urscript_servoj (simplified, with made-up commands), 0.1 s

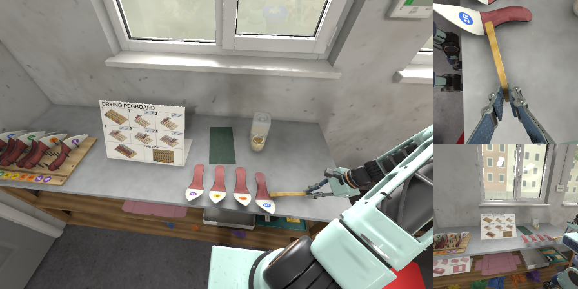R joints 51 51 5 106 28 39 11, 387 -226 38, 12 40 -91, 98 10 18, 13. Torso joints 409. Base. Head 6 49. Camera -2 142 762, 66 7 -75, 10 -99 0
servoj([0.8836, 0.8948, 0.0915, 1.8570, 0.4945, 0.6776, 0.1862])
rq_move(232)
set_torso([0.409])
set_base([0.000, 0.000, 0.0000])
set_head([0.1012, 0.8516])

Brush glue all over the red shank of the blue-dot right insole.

servoj([0.8696, 0.8681, 0.1108, 1.9247, 0.5159, 0.6262, 0.1855])
rq_move(238)
set_base([0.000, 0.000, -0.0001])
set_head([0.0982, 0.8502])
